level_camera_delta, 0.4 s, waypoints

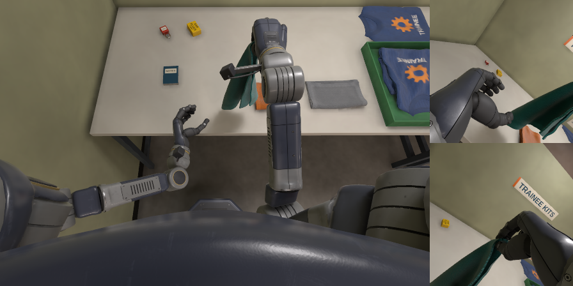R 111 438 460, 0 82 58, -1 -58 82, 0, tips 16 44 123, 19 58 126, 4 57 125, -12 51 122, -27 53 109. L -54 644 353, 70 18 70, 69 8 -72, 50, tips 15 -14 124, 21 -79 125, 4 -79 125, -13 -79 122, -28 -82 110. Base. Head 0 69. Camera 855, 0 93 36, 100 0 0

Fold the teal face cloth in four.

R500500500t502522489i500482493m500493497r500501500l500501500 L500500500500500500501t500500500i500500500m500500500r500501500l500500500 B500500500
